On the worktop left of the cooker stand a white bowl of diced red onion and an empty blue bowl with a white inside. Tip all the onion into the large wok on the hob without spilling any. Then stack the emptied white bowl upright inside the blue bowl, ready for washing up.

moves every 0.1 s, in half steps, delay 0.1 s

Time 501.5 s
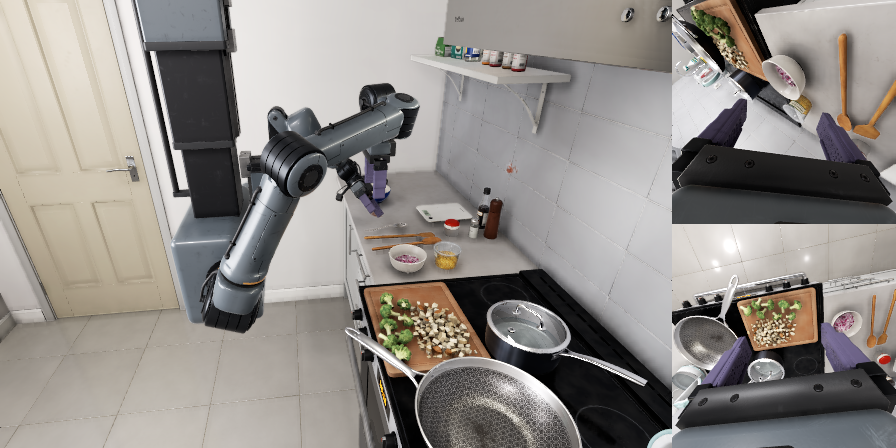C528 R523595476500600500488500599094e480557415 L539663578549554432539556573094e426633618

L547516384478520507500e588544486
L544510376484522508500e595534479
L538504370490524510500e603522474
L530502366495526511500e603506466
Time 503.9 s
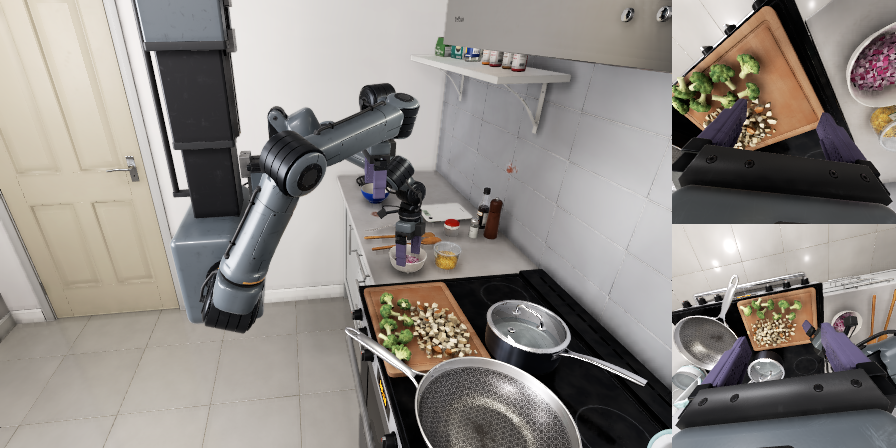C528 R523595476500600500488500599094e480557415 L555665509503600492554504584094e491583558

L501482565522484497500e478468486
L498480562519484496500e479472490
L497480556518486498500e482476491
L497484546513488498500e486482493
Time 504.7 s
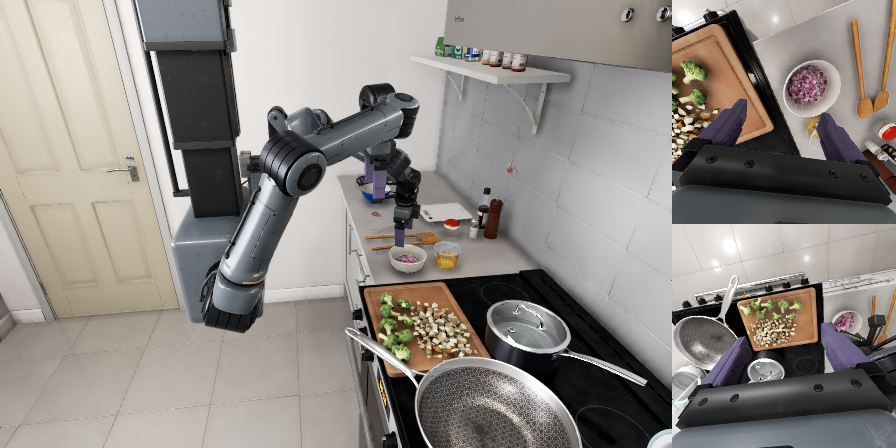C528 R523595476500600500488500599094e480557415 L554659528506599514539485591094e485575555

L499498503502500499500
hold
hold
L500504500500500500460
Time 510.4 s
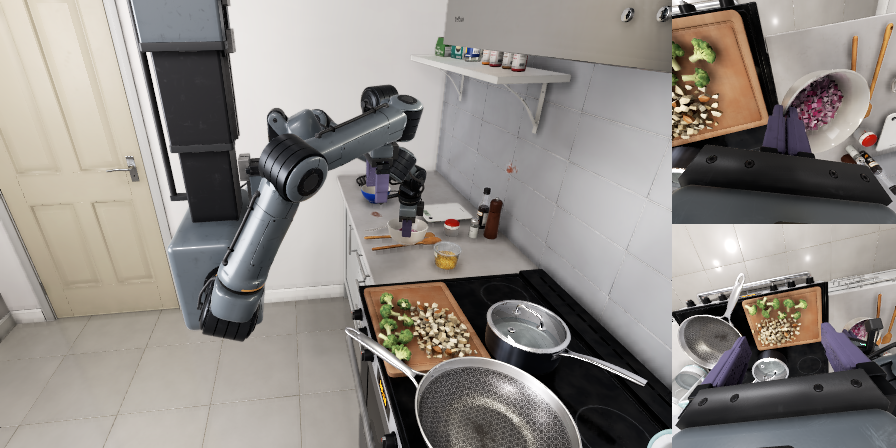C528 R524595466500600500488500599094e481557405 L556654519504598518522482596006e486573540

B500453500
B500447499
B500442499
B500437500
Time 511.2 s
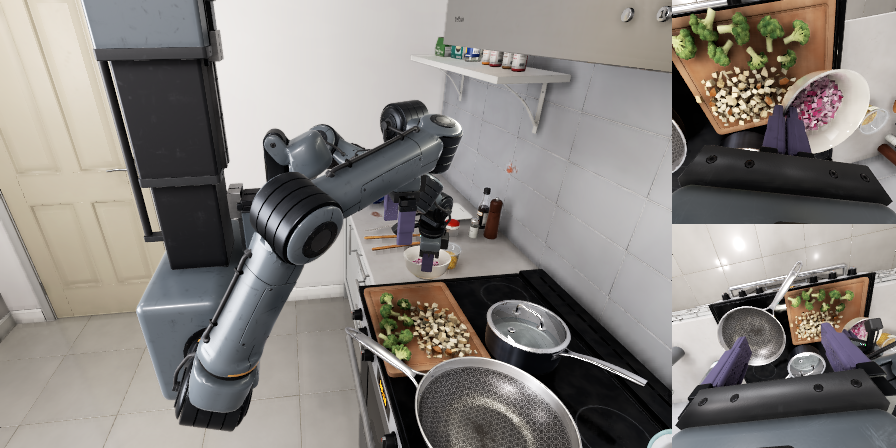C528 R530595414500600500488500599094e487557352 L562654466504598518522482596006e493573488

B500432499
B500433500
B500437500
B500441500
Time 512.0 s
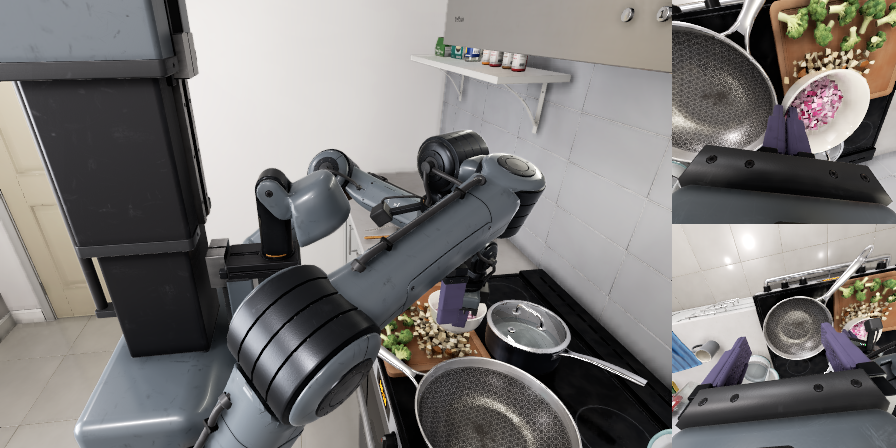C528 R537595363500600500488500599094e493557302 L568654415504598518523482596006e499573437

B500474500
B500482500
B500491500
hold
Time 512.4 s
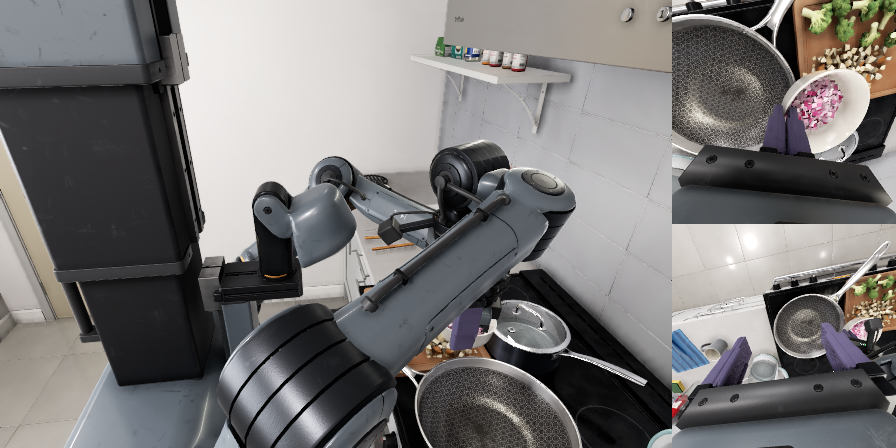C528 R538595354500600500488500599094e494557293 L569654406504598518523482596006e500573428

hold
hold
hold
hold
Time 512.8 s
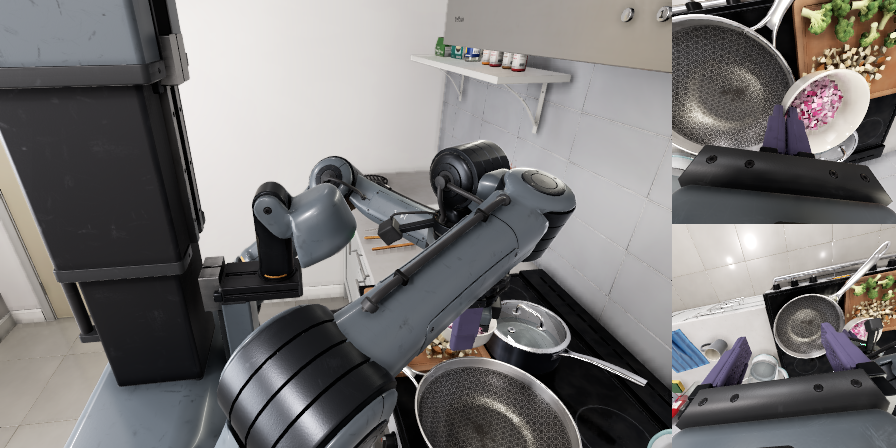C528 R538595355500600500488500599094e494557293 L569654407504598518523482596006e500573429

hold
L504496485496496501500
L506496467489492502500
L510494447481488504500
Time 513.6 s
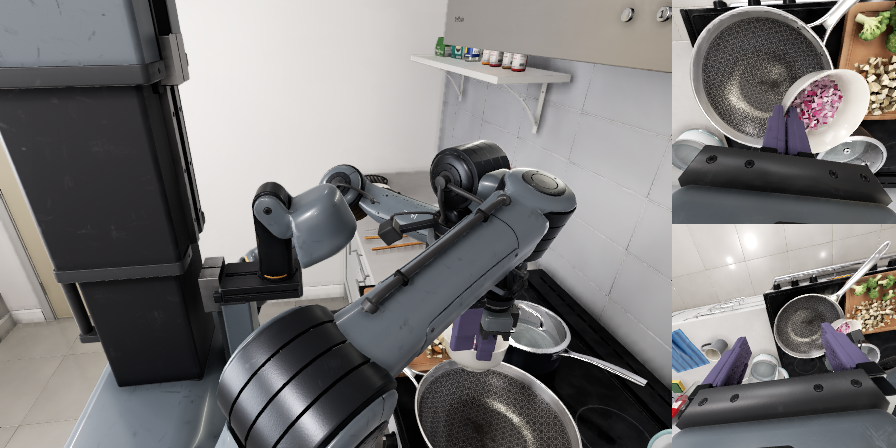C528 R538595355500600500488500599094e494557293 L573652390500600495509505599006e504577429

L515490447467484501500e510526539
L515488454467484498500e505528547
L512488458467486498500e505536554
L511490463466488499500e503542561
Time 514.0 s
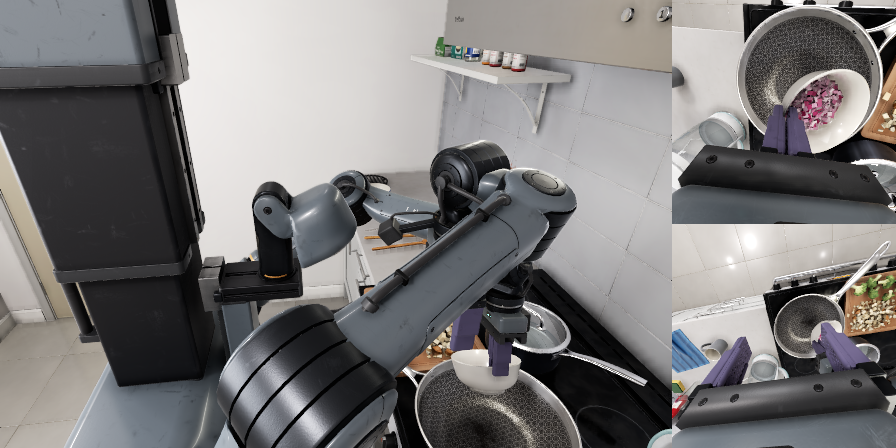C528 R538595355500600500488500599094e494557293 L576650378502594467495533594006e508586439

L510490472464488498500e499546566
L509492482463490496500e494552569
L508494487463492496500e491556569
L507494493465494495500e488560568
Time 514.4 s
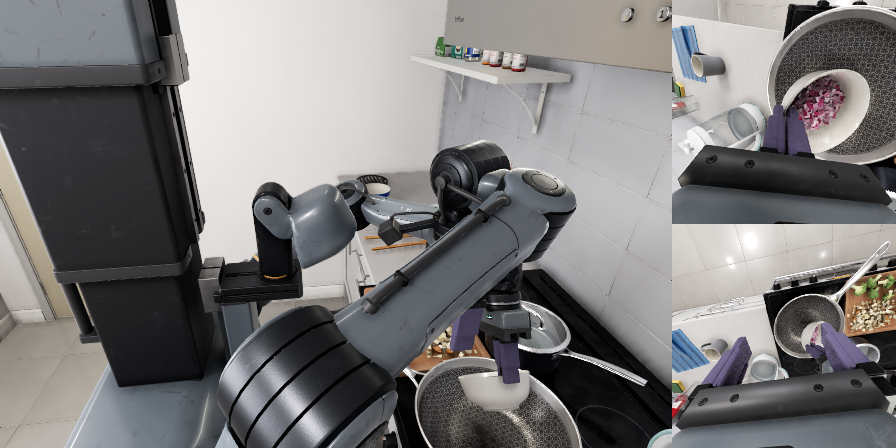C528 R538595355500600500488500599094e494557293 L578649373508581442489558581006e507597454

L506496498464494493500e486568568
L505500504462494494500
L503500508463494496500e480580560
L500496510465498495500e477574552
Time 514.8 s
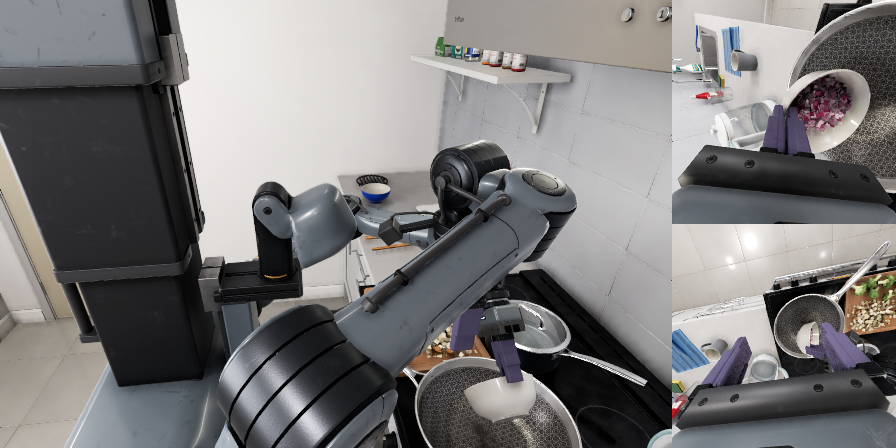C528 R538595355500600500488500599094e494557293 L579648373514562423489578561006e503613467

L501494512467498494500e474564544
L499492513468500493500e474556537
L496492512471500493500e475552531
L497494514472500495500e476544529
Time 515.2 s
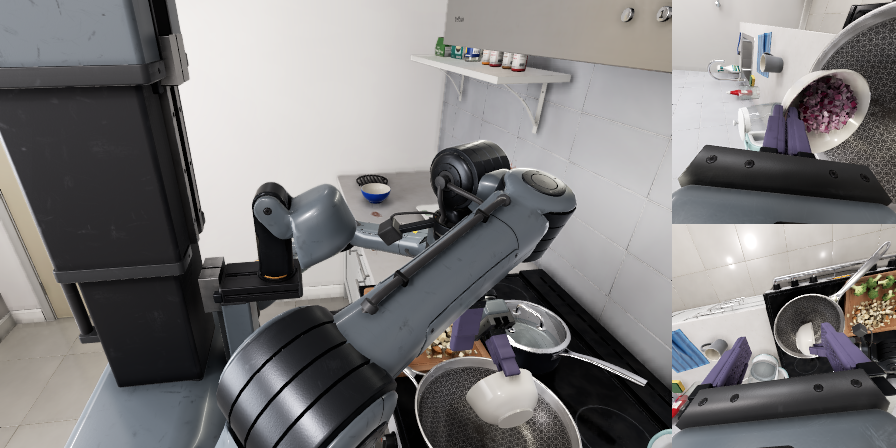C528 R538595355500600500488500599094e494557293 L579647376517541411493591541006e498626476

L497496514473500496500
L498498516473500496500
L497496514474500494500
L497498514474500494500
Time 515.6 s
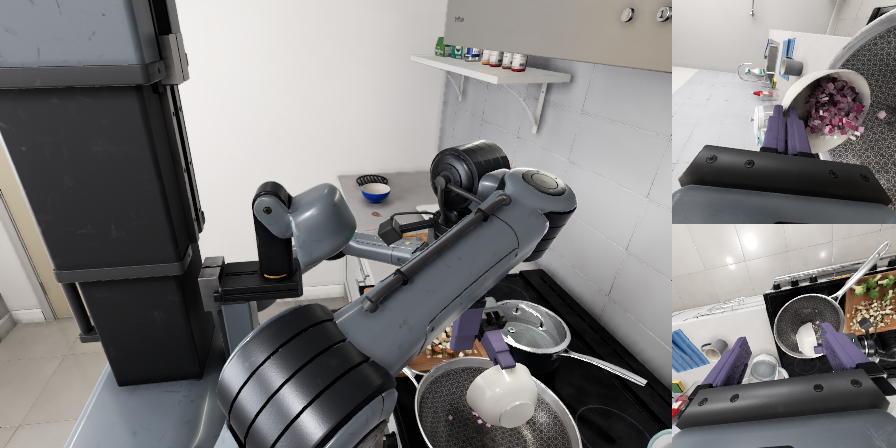C528 R538595355500600500488500599094e494557293 L579646379519522404496598522006e493635480

L497500517473500496500
L498502518473500496500
L496500519474500494500e483556504
L496498519474500494500e481562501
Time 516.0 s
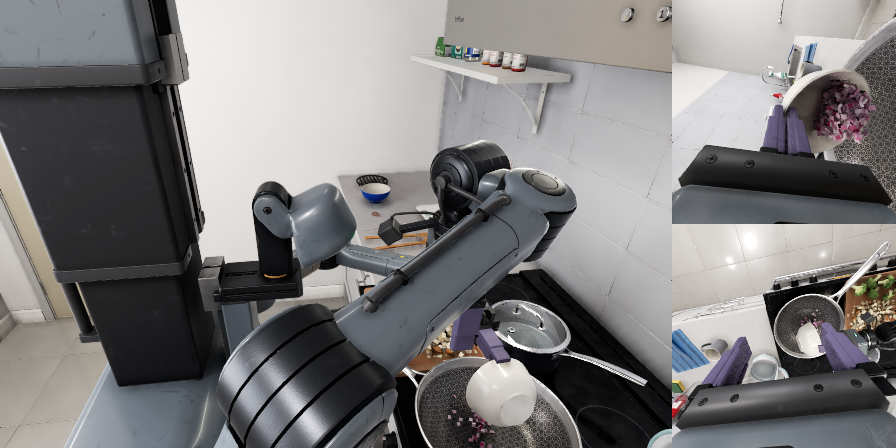C528 R538595355500600500488500599094e494557293 L578647383519503402500600503006e489646482

L497498517473500496500e485560496
L498496516473500496500e487558492
L497496517474502494500e488558489
L496496519474500494500e487558487
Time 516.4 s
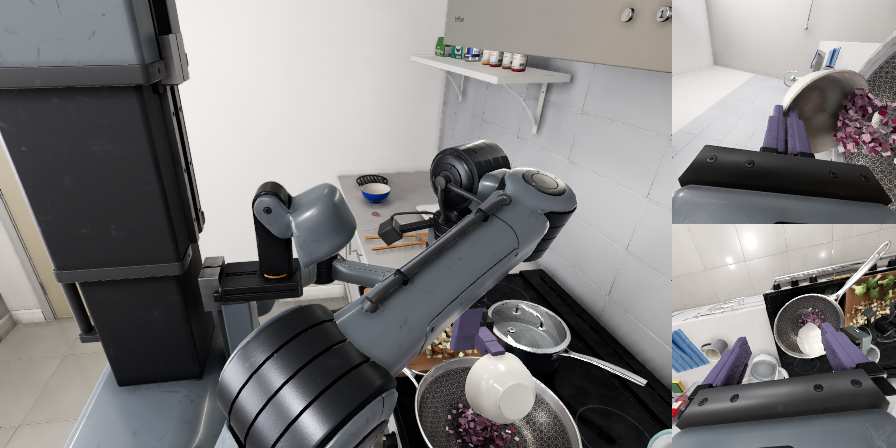C528 R538595355500600500488500599094e494557293 L577646387518483403504598483006e486658480

L498496518473500496500e487556485
L497498514479500497500e490550482
L500498510483500497500e493536486
L499498506
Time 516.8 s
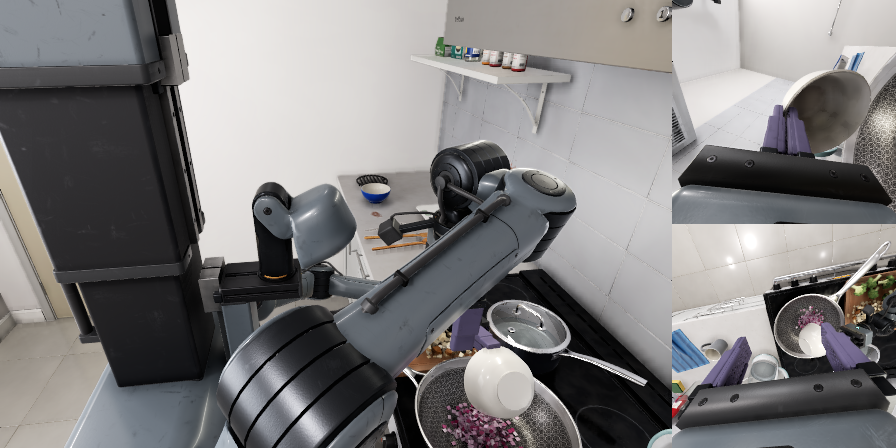C528 R538595354500600500488500599094e494557293 L576646390518467407506594468006e484668477

hold
hold
hold
L500500500497500499500
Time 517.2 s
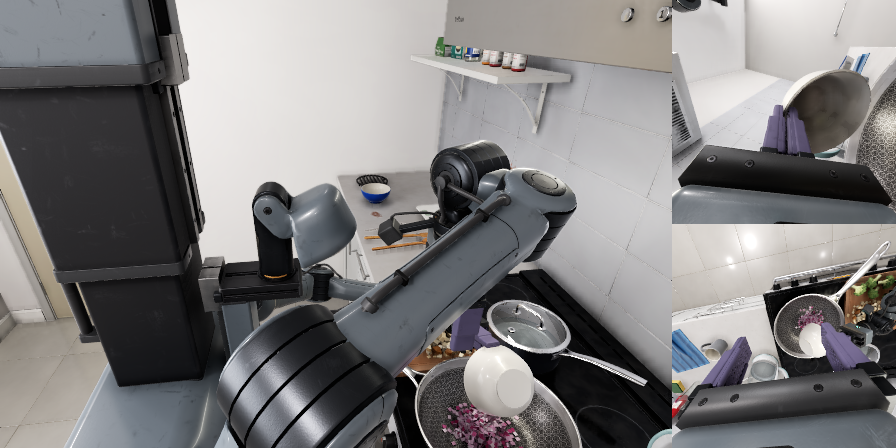C528 R538595355500600500488500599094e494557293 L576646390518466407506594467006e484669477

L500498500
L500492500504502499500
L499486503513504498500
L499478506524504496500e511460512
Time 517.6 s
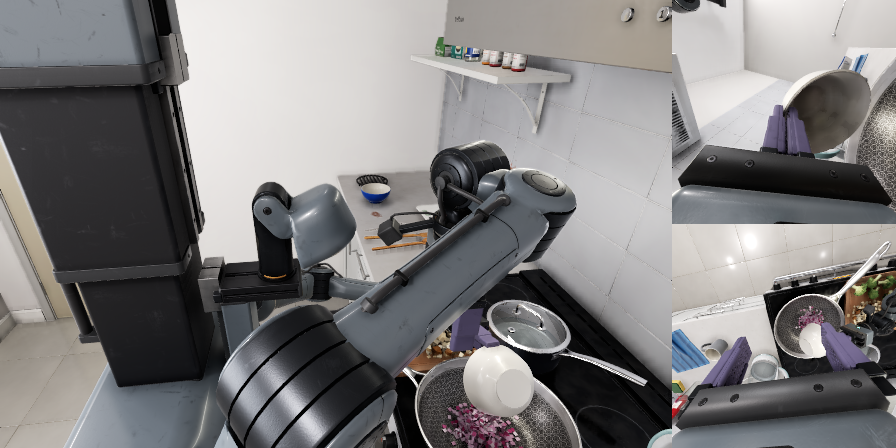C528 R538595354500600500488500599094e494557293 L576644390516470406507595471006e484666478

L497474507530506494500
L496472508533508495500
L495476511534508494500
L495480511536508492500
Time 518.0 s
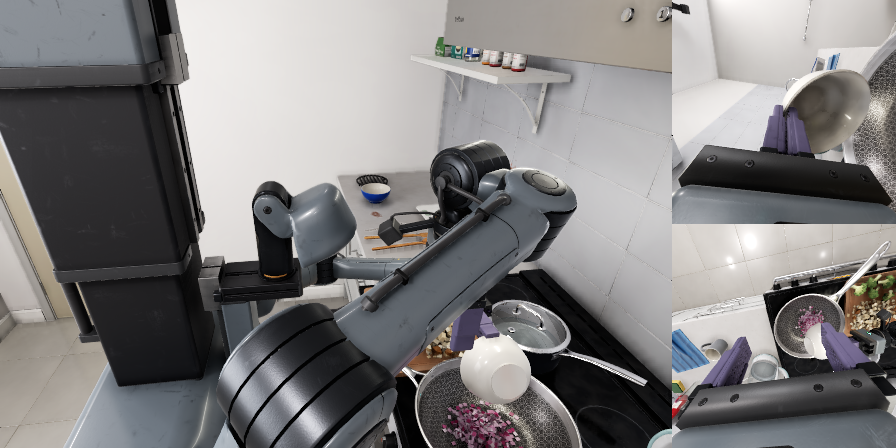C528 R538595355500600500488500599094e494556293 L575639392510494401510599495006e488652481

L495484511535508495500
L493486512535506495500
L495488513534506494500
L495492513534508494500
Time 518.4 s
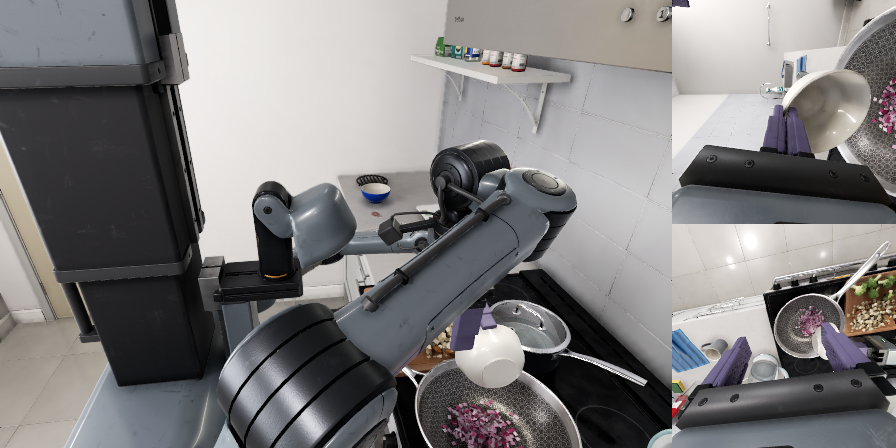C528 R538595355500600500488500599094e494556293 L574636395505522402514596522006e491634481

L495496513535508495500
L496498515537508494500
L495500518536508492500
L495502518534508494500
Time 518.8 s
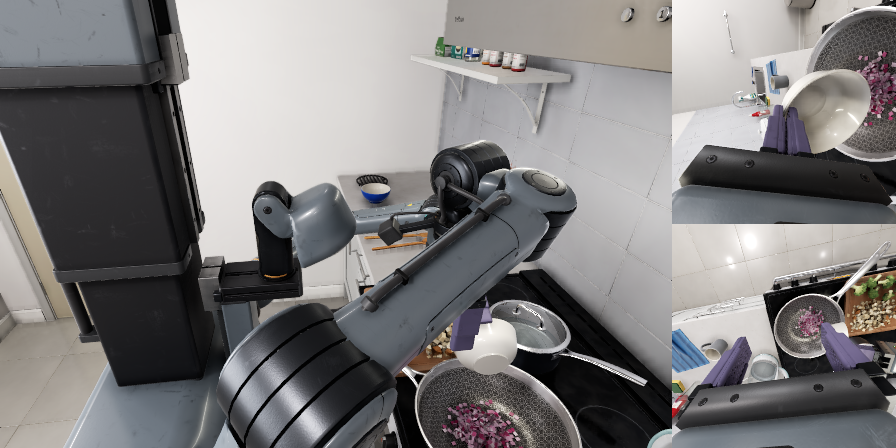C528 R538595355500600500488500599094e494556293 L573636398501547412520586547006e495617477

L495506518535508495500e507422468
L495508518537508494500e502418464
L496510519536508492500
L496512522535508495500
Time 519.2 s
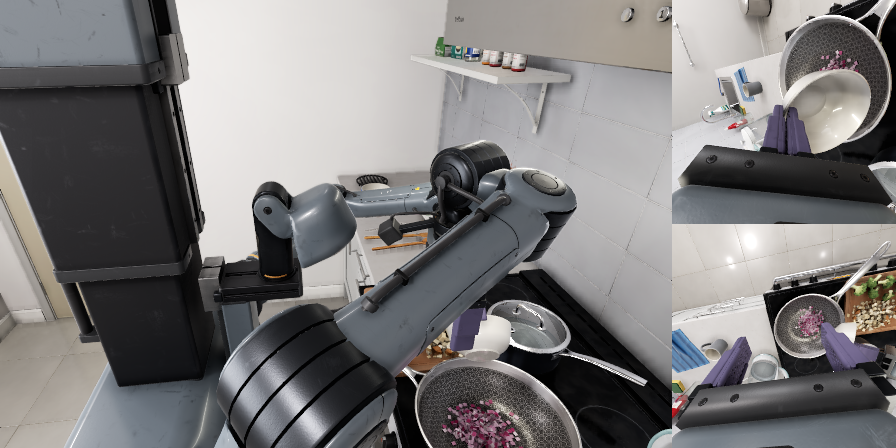C528 R538595355500600500488500599094e494557293 L571638403499570428527569567006e496601469

L497512524535508495500e500436457
L499514523537508494500e492432457
L498516526537506494500e494440456
L498518526537506494500e498454458
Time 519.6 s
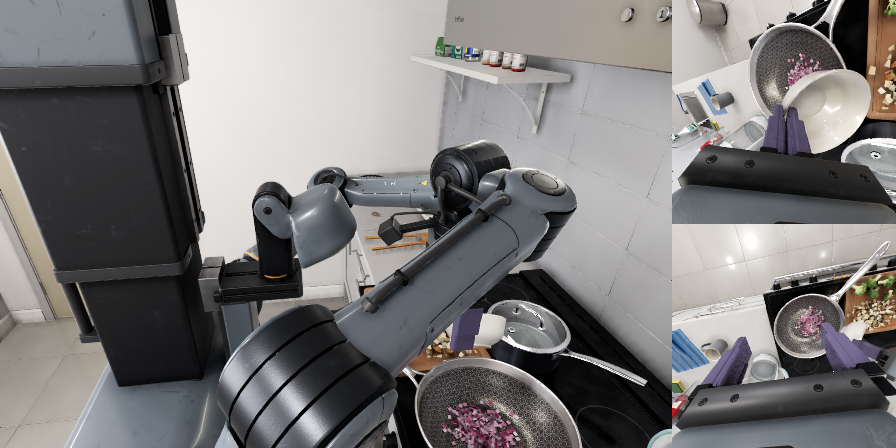C528 R538595355500600500488500599094e494557293 L571641408499587450533547581006e496587460

L499520527537508494500e502462457
L501518526537508494500e502466457
L502518528534508494500
L503520529534508494500
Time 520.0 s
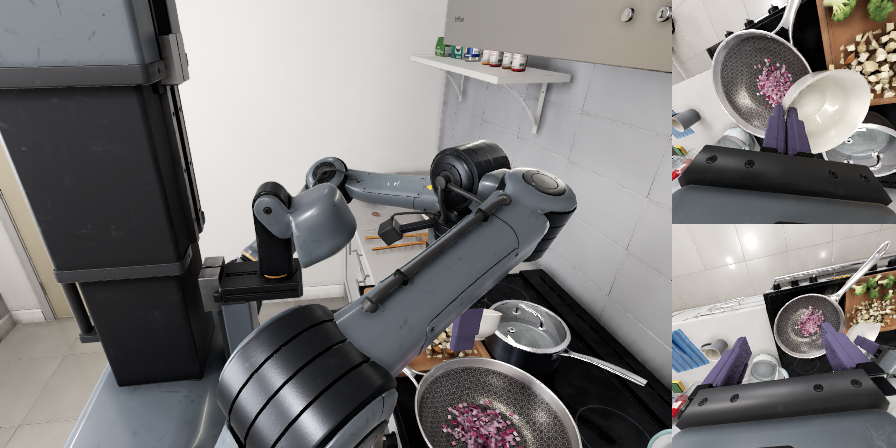C528 R538595355500600500488500599094e494557293 L571645413500596473539525589006e496581453

L504520531537508494500
L503518529535508495500
L505514528533506495500
L505512521525504495500
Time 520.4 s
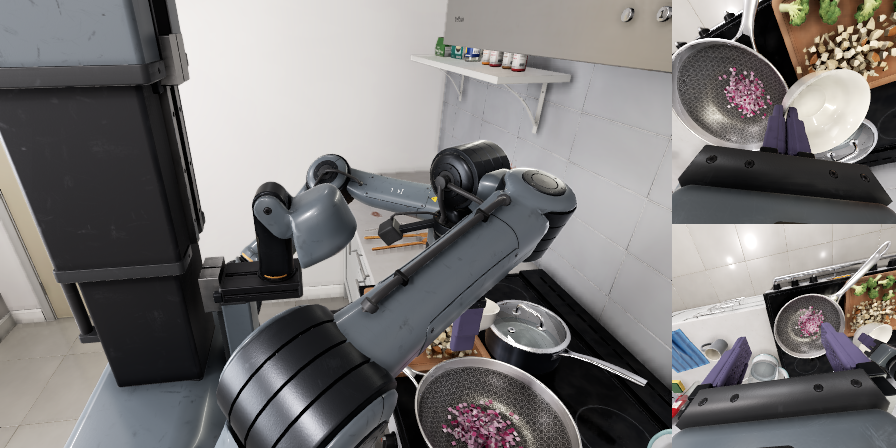C528 R538595355500600500488500599094e494557293 L572650421504600502545497589006e497577444

L505508514518504498500
hold
hold
L500498500502500499500
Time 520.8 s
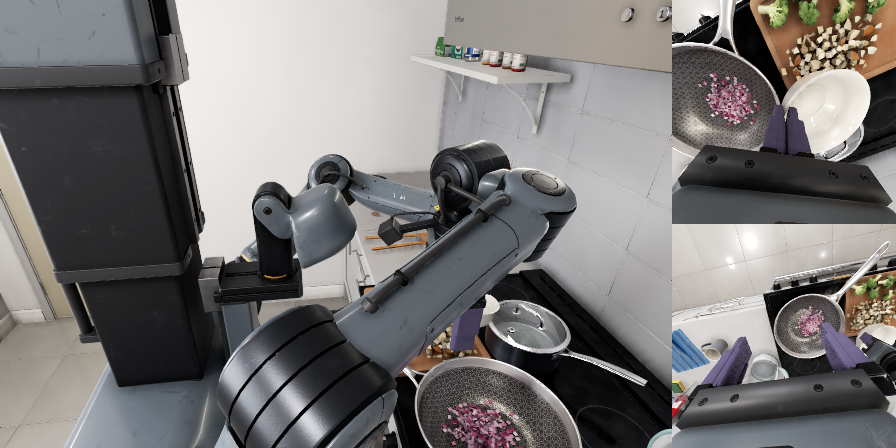C528 R538595355500600500488500599094e494557293 L572651422505599509547490588006e498576441

hold
L500498500
hold
B500503500
B500507500
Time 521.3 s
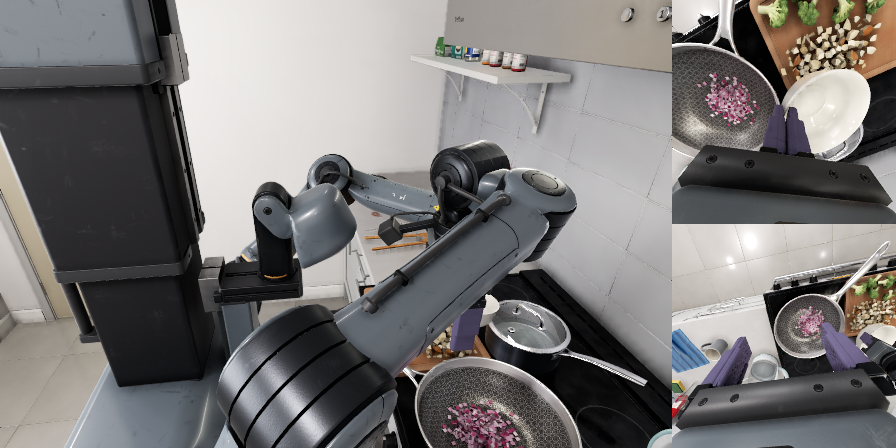C528 R538595355500600500488500599094e494557294 L572651422505599510547489588006e498576442

B500511500
B500516500
B500521500
B500525500
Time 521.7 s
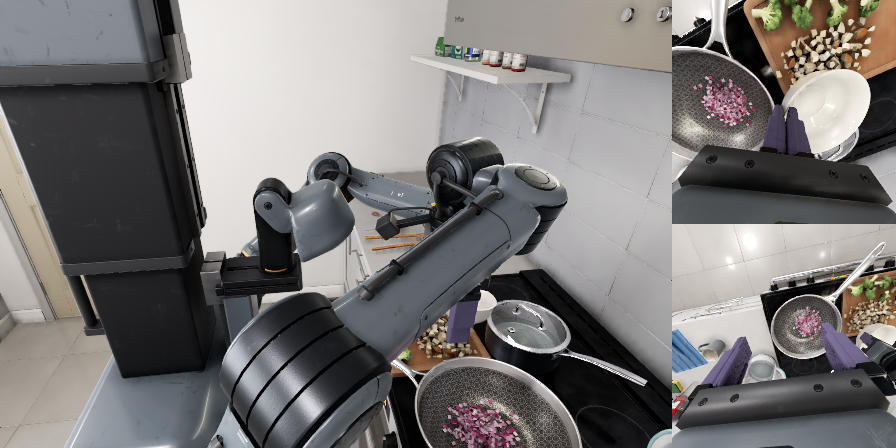C528 R537595359500600500488500599094e494557298 L572651427505599509547489588006e498576446

B500529500
B500533500
B500538500
B500542500
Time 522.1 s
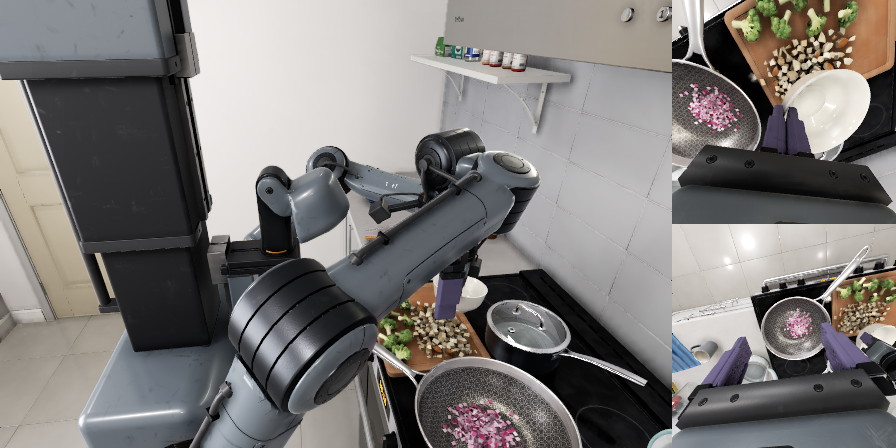C528 R535595373500600500488500599094e492557315 L570651441505599509547489588006e496576463

B500545500
B500549500
B500552500
B500555500
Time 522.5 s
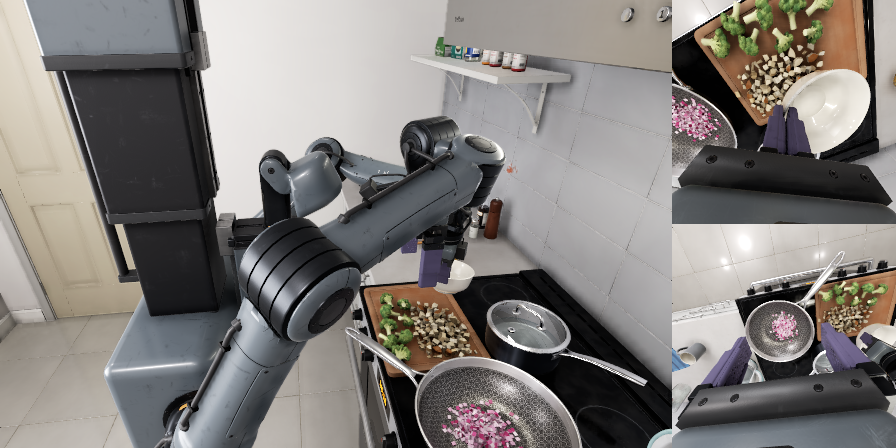C528 R533595394500600500488500599094e489557336 L567651462505599509547489588006e493576484

B500558500
B500562500
B500564500
B500566500
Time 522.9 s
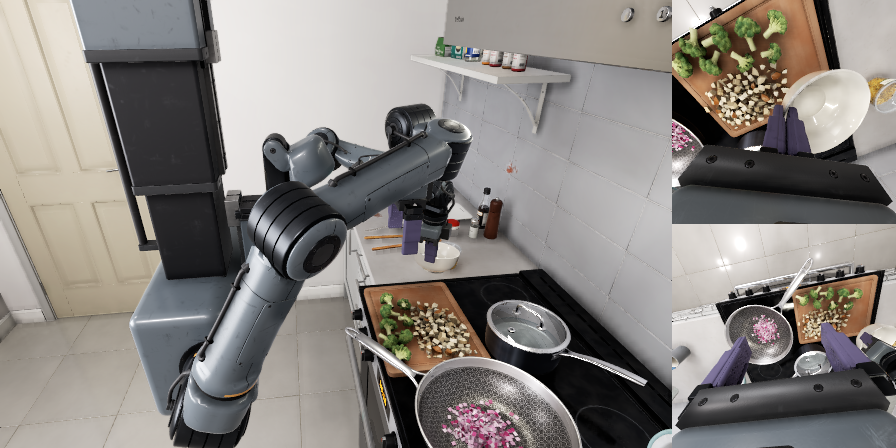C528 R530595416500600500488500599094e487557355 L565651484505599509547489588006e491576503

B500568500
B500570500
B500571500
B500572500
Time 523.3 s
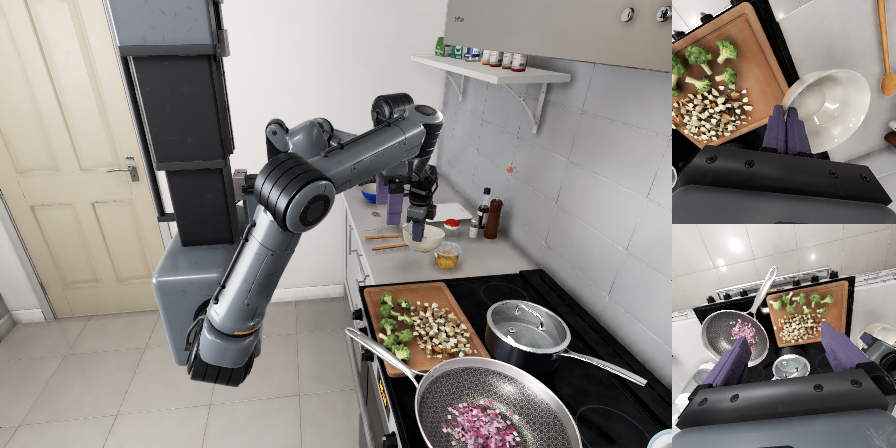C528 R527595446500600500488500599094e483557385 L561651514505599509547489588006e487576533

B500574500
B500575500
B500575500
B500574500
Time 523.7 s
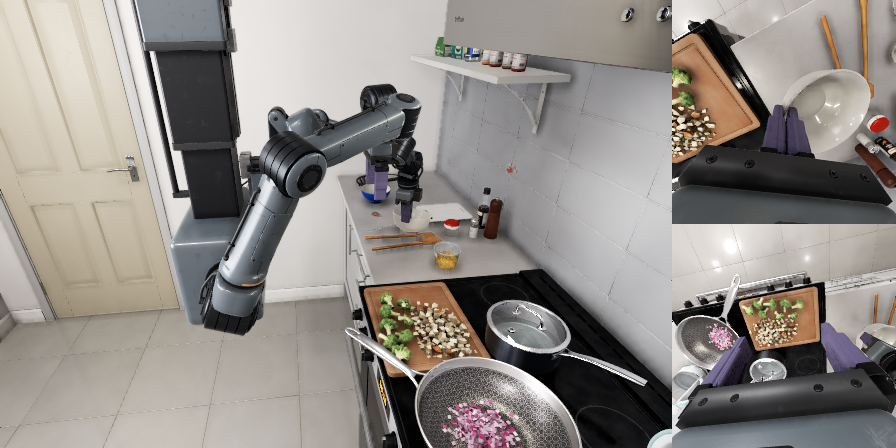C528 R522595483500600500488500599094e478557425 L557651551505599510547489588006e482576573

B500574500
B500573500
B500573500
B500572500
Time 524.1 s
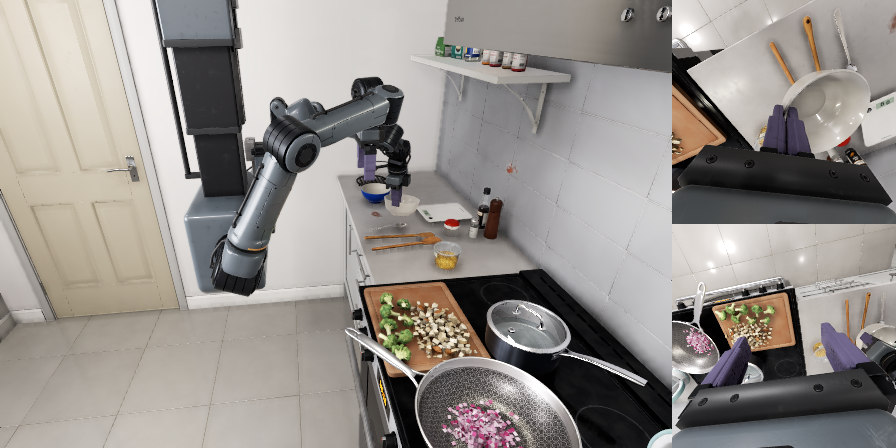C528 R519595515500600500488500599094e475557458 L553651583505599510547489588006e479576606

B500570500
B499568500
B499567500
B500565500
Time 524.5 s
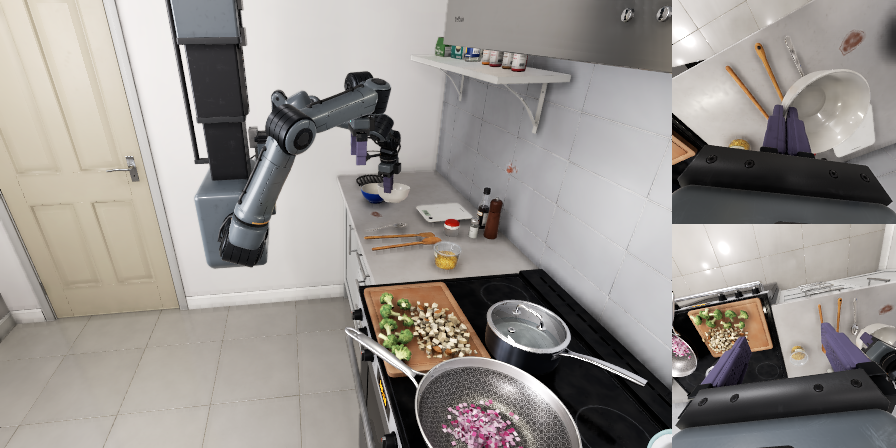C528 R515595545500600500488500599094e471557488 L549651613505599509547489588006e475576636

B500562501
B500559501
B500557500
B500554499
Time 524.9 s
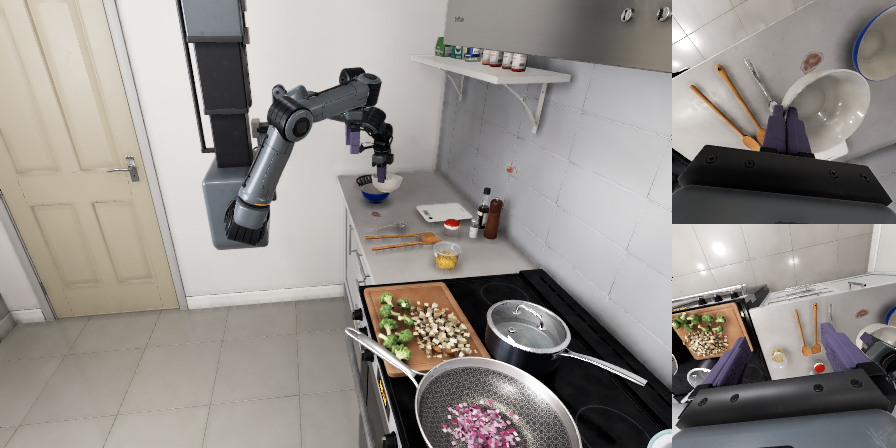C528 R512595572500600500488500599094e468557514 L546651640505599509547489588006e472576662

B500550500
B500546500
B500543500
B500539500
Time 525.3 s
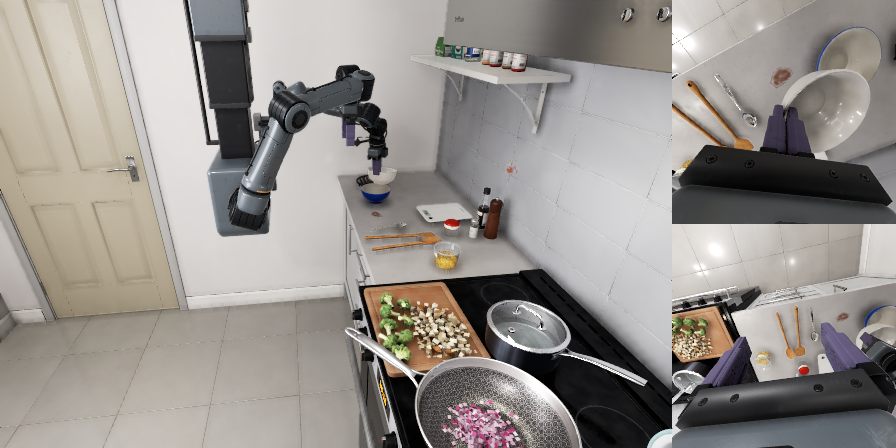C528 R509595592500600500488500599094e466557530 L544651660505599510547489588006e470576678

B500535500
B500531500
B500526500
B500522500
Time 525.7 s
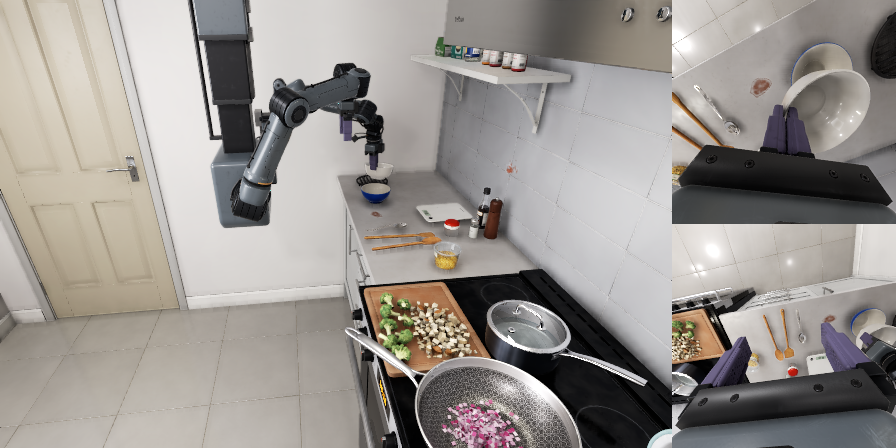C528 R507595609500600500488500599094e464557549 L542651677505599510547489588006e468576697

B500517500
B500513500
B500508500
B500504500
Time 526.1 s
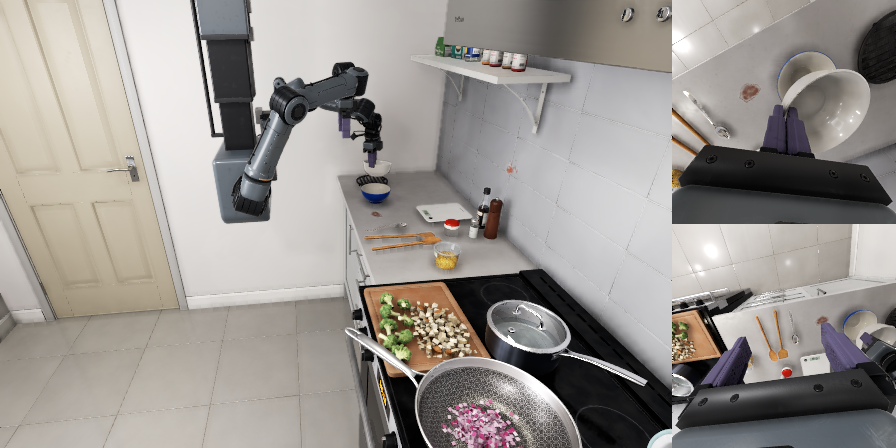C528 R506595616500600500488500599094e463557555 L541651684505599510547489588006e467576703

hold
hold
hold
hold
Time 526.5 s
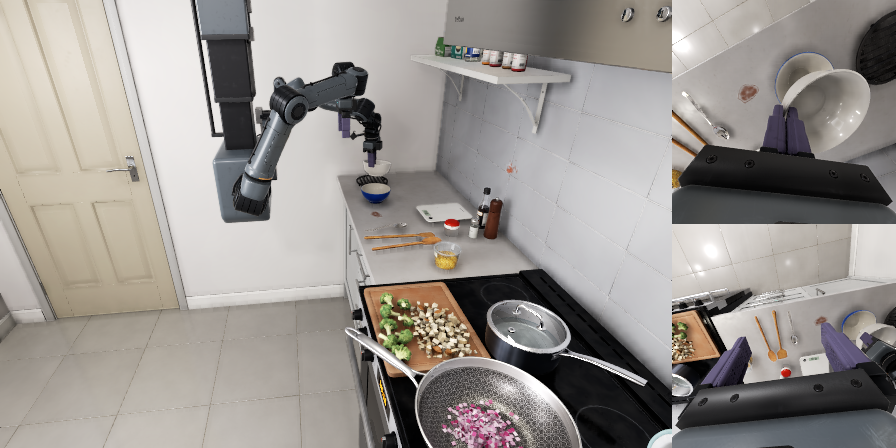C528 R506595616500600500488500599094e463557555 L541651684505599510547489588006e467576703

L501514504
L500532507
L498552508500500500500
L497566507
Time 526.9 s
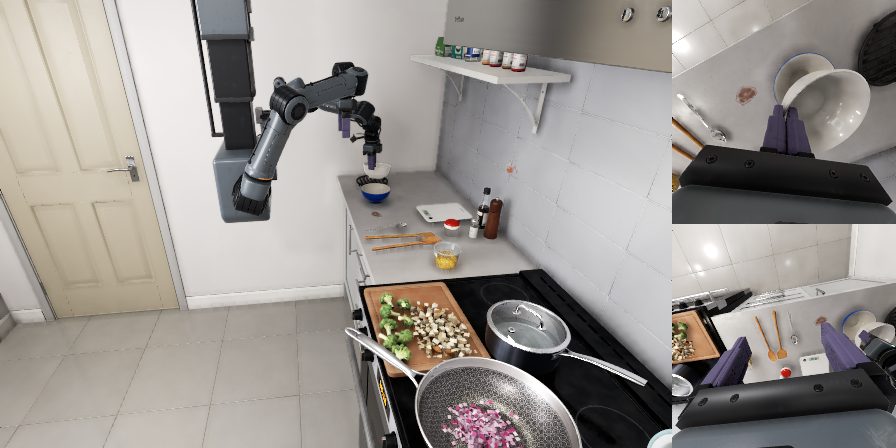C528 R506595616500600500488500599094e463557555 L541658685505599510547489588006e468579706

L501572504
L499572503500500500500e516530516
L500562500e512524511
L500548500e511520509
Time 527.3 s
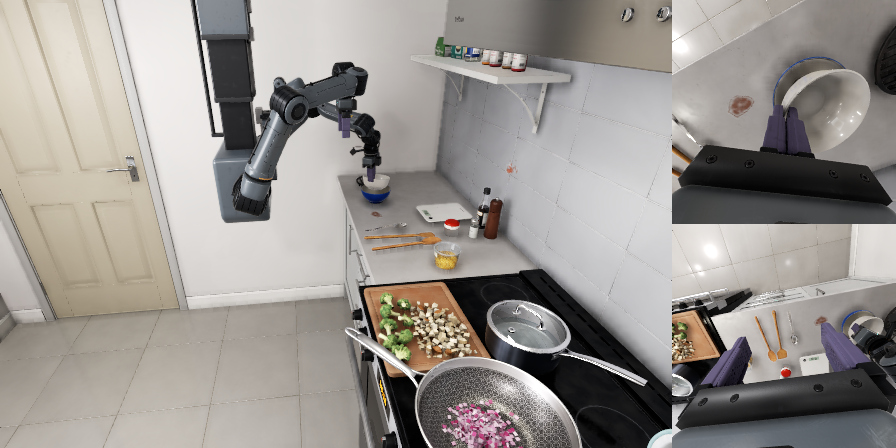C528 R506595616500600500488500599094e463557555 L541672686505599509547490588006e471584710

L500536500e509516506
L500528500e506512505
L501524502e505510504
L500522500
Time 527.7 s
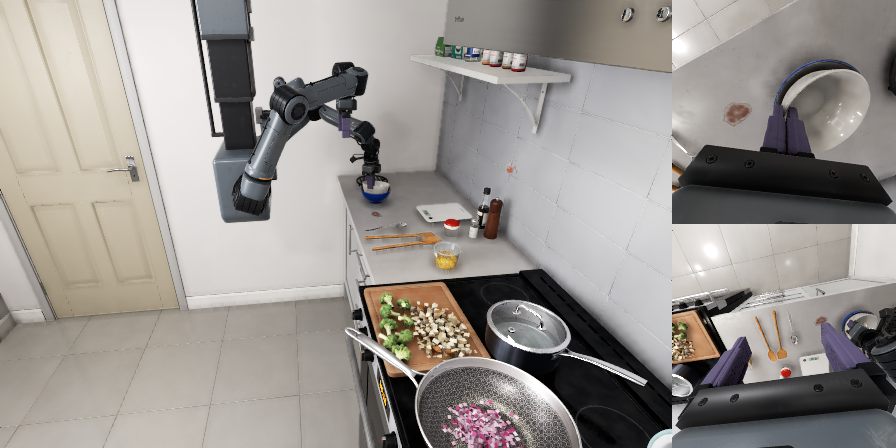C528 R506595616500600500488500599094e463557555 L541680686505599509547490588006e473588711

L500520500
L500516500
L500510500e504514507
Le502510506
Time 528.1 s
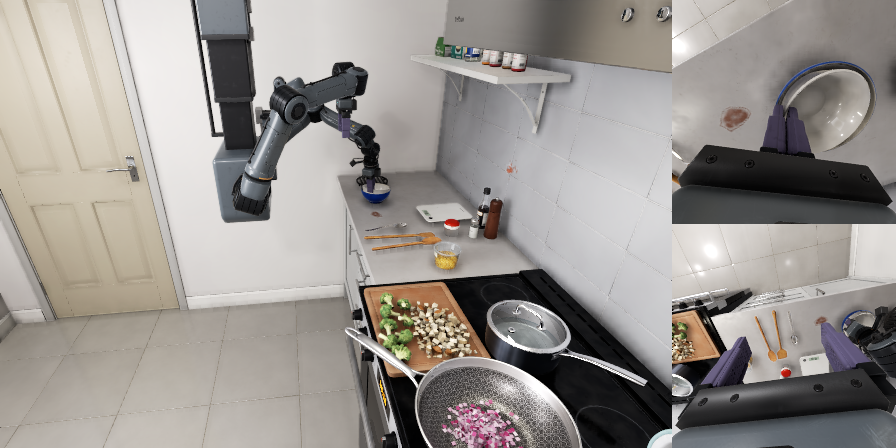C528 R506595616500600500488500599094e463557555 L540684686505599509547489588006e474592712

hold
hold
L501500502498500501512
hold
L500502500500500500500
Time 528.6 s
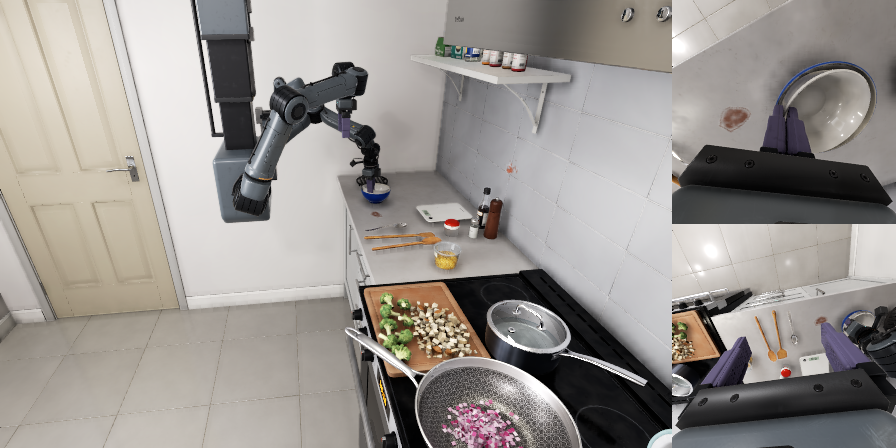C528 R506595616500600500488500599094e463557555 L541684686505600509547490588006e474592713

hold
hold
hold
hold
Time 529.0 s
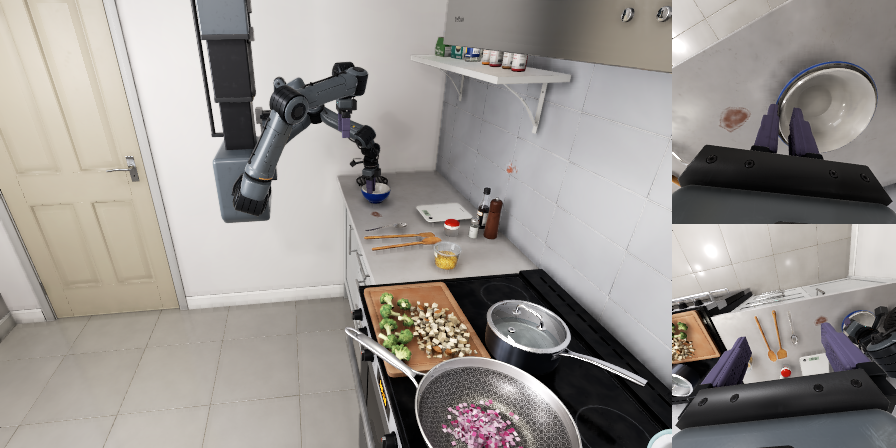C528 R506595616500600500488500599094e463557555 L541685686505599509547490588018e474592713

hold
L500486500500500500540
L499468498500500500540
L497446495500500500540
L492430488500500500540
